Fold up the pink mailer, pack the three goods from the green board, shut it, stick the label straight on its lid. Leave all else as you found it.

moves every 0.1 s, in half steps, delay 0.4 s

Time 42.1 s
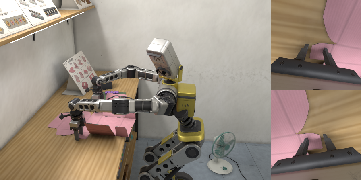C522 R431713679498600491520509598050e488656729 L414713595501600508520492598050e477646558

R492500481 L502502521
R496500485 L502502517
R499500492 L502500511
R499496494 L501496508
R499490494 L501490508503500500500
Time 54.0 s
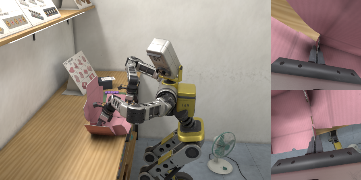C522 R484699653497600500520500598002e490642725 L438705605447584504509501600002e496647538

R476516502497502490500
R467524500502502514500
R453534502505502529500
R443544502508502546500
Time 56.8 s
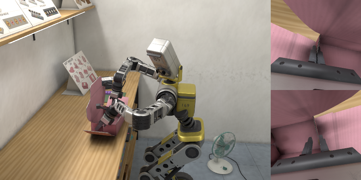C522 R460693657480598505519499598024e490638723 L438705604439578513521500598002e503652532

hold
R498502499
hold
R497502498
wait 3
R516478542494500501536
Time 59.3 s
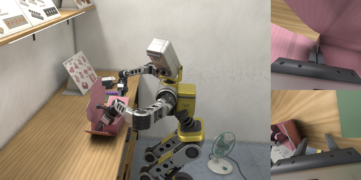C522 R468707692491586450517550585060e519660770 L438705604439578513521500598002e503652532

R492480474452500511500
R490472467457500510500
R489464454470500507500
R487460445482500504500
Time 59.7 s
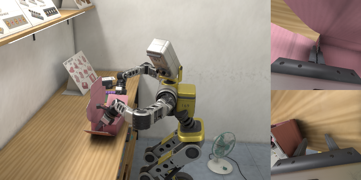C522 R467706686488582444517557580060e521664771 L439705604439578513521500598002e503652532

R487464438492500501500
R485472434
R485484434
R487492435502502501500
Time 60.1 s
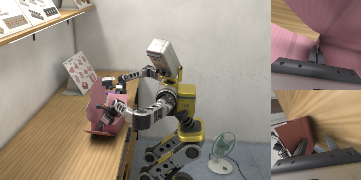C522 R465701679484561422512580559060e525670773 L439705604439578513521500598002e503652532

R487498438510512507500e454462465
R488500443520520513500e455436461 Le500512497
R493506457532520511500e453424452
R497516475544516505500e454428445
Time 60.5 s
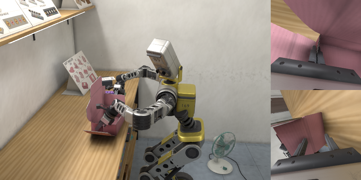C522 R462695665483558420512582556059e515669767 L439705604439578514521500598002e503652532

R498522489552512501500
R498526493553508500500
R496532495553506500500
R496534495553506500500
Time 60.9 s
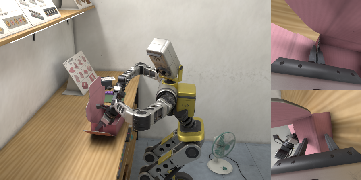C522 R460695654470568434514572568060e503654756 L439705604439578513521500598002e503653532

R498536496553506503500
R497538500552506504500
R492536524552504507500
R486528545550502507500
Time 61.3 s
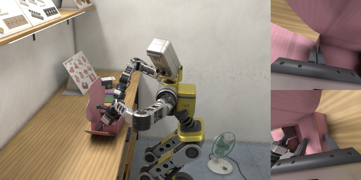C522 R460699653466585460517547586060e497645744 L438705604439578513521500598002e503653532

R487516538531502506500e499482472
hold
hold
R500500500
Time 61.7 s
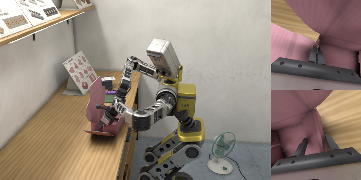C522 R459706655461592500520509598060e491637723 L438705604439578513521500598002e503653532

R500500500501500498460
R501502498501500498460
R501504496500500500460
R502504497500500500482 L500514497500500503500
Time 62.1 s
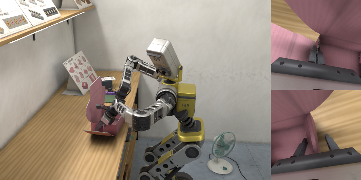C522 R458707658460591508520500598060e491636722 L438705604439578513521500598002e503653532

R501502498
hold
hold
R499502494500500500497
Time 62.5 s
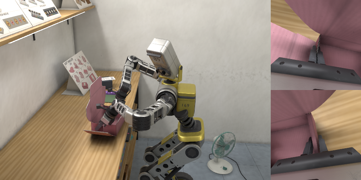C522 R458708658460591509521500598009e491636721 L439705604439578513521500598002e503653532

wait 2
L502494497500500500540
L509470494499500492540
L520430487496498479540
R501502498 L531406476492500464520
L530408447497502458500
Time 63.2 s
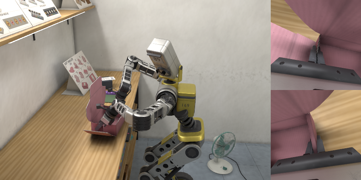C522 R458708658460591509522499598009e491636721 L439705604439578513521500598002e503653532

L521424416504504455500
L511442396510504457500
L502456391513504460500
L486478389521506466500
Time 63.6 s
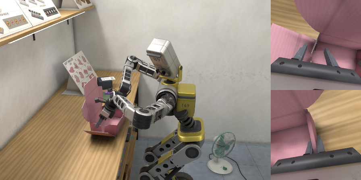C522 R458708658460591509521500598009e491636721 L443693601452587510521500598060e504649532

L473500389530506470500e505508496
L470524397535504474500e497504500
L473544409537504475500
L481576433535506477500
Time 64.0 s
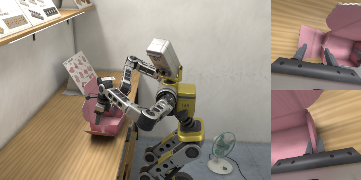C522 R458708658460591509521500598009e491636721 L445679579484597519522485596060e510651529

L489598462536506479500
L502598511529504485500
L512584554517502490500
L516558575483502502500
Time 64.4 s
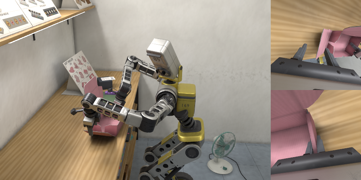C522 R458708658460591509521500598009e491636721 L440685558503590544520456588060e507653530

L516536572454500511500
L512510554476500509500
L506498532520498497500
L504492518544498488500
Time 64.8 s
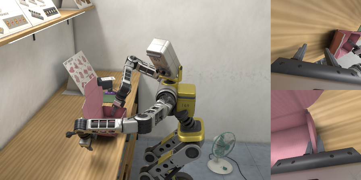C522 R458708658460591509521500598009e491636721 L441705563514580558517440579060e506657530

L504488518550500487500
L506482525547500491500
L507474530542500491500e495498504
L509464542530500493500e500498500
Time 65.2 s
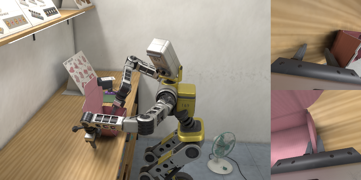C522 R458708658460591509521500598009e491636721 L443707573512584553518445582060e507658530

L512458554518500496500e503494500
L514466561e508498496
L515472564e507496498
L515484564
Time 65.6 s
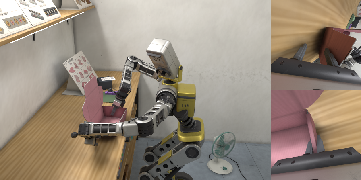C522 R458708658460591509521500598009e491636721 L444702579517562577513421560060e506658530

L515490564499498502500
L514496561496490509500
L513498555488480519500
L510506543476480525500
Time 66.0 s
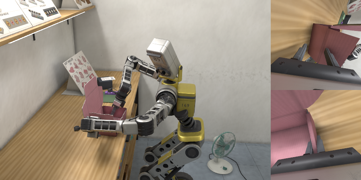C522 R458708658460591509521500598009e491636721 L447696590518558580512418556060e507658530

L506514525465484523500
L503520512456490522500
L501524508452492521500
L501528506453494522500
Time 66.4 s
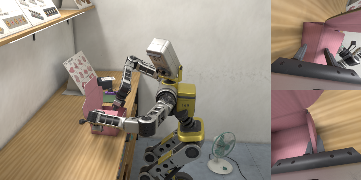C522 R458708658460591509521500598009e491636721 L449694602508562578513422561060e510658528

L499532504456494522500
L502538504455494523500e468474519
L499542502453496525500e462470524
L485538484455496526497e467474520
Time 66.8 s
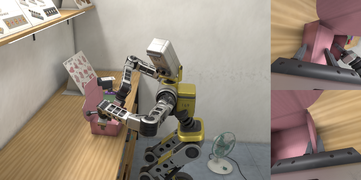C522 R458708658460591509521500598009e491636721 L450697606490582557518446582060e511657528

L471532465459498527500
L473518469474498518500
L488508486490500507500
hold
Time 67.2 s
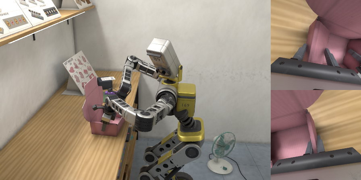C522 R458708658460591509521500598009e491636721 L450705607470592524522483596061e503651532

hold
hold
hold
L502502497498498499460
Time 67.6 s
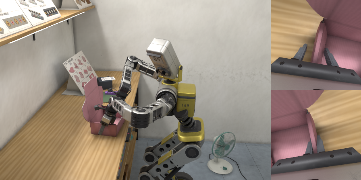C522 R458708658460591509521500598009e491636721 L446708602460591509522500598059e502650534

L502502494500498500460
L502502494500500500460
L501500496500500500478
L500500500
